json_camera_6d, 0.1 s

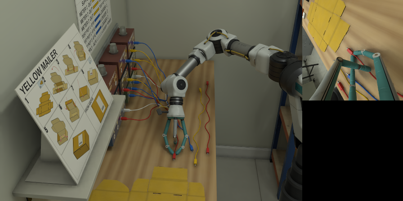R 101 223 1562, -4 99 -10, 10 11 99, 35, tips 0 53 154, 8 5 199, -8 5 199. Base. Camera 1038, -3 -85 -53
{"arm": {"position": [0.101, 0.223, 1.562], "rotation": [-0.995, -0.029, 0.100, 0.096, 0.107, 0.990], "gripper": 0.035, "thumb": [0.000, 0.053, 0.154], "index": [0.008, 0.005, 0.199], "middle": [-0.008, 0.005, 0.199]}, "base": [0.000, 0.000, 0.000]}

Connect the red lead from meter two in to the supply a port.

{"arm": {"position": [0.101, 0.226, 1.566], "rotation": [-0.994, -0.027, 0.101, 0.098, 0.103, 0.990], "gripper": 0.035, "thumb": [0.000, 0.053, 0.155], "index": [-0.008, -0.005, 0.191], "middle": [0.008, -0.005, 0.192]}, "base": [0.000, 0.000, 0.000]}
